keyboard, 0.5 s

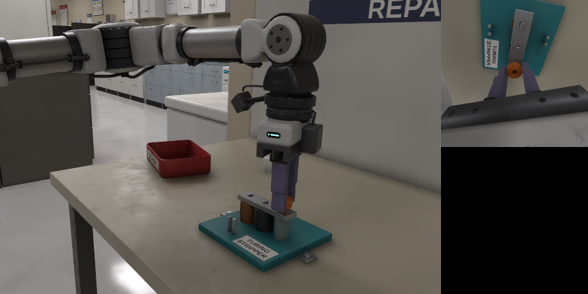R 98 217 522, 1 100 1, 48 -1 88, 27. Camera 292, 1 26 97, 100 -2 0

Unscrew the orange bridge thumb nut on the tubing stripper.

> q11 x27
